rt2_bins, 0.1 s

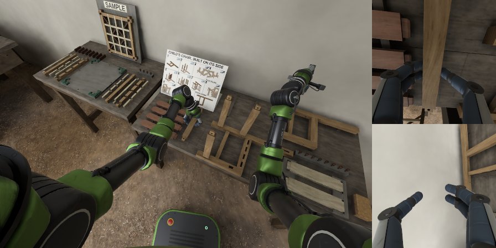R 750 -462 1157, 62 -65 -44, -48 12 -87, 44, tips 0 -31 145, 12 30 146, -12 29 146. L 656 44 843, 0 0 -100, -32 -95 0, 28, tips 0 19 143, 12 -26 146, -12 -26 146. Base. Head 8 55. Camera 107 9 1630, 56 8 -82, 14 -99 0

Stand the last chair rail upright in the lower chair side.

0 128 128 128 128 128 128 167 128 128 128 128 128 128 128 128 128 126 127 135 127 125 127 230 128 128 128 128 128 128 128 128 128 128 128 128 128 128
